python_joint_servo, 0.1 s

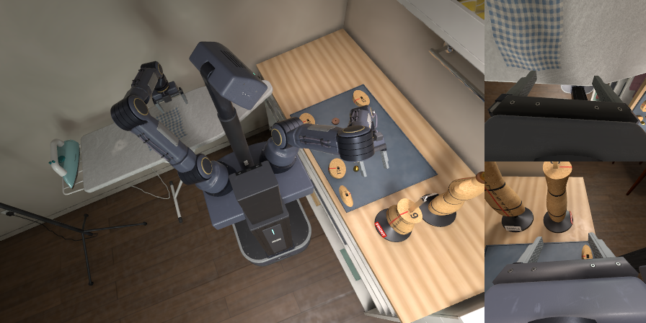R joints -9 -46 -87 128 -97 97 -37, -170 -468 196, -79 5 -62, -2 99 11, 88. L joints -16 17 -10 96 -18 70 13, 441 221 302, 0 0 -100, 0 -100 0, 110. Torso joints 527. Base. Camera -507 -2 1260, 48 1 -87, -31 -93 -19
right.servo_j([-0.157, -0.806, -1.511, 2.242, -1.687, 1.691, -0.645])
right.gripper.move(0.088)
left.servo_j([-0.273, 0.297, -0.170, 1.679, -0.318, 1.226, 0.226])
left.gripper.move(0.110)
torso.move(0.527)
base.move(0.000, 0.000, 0.000)

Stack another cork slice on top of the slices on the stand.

right.servo_j([-0.446, -0.674, -1.648, 2.254, -1.471, 1.695, -0.490])
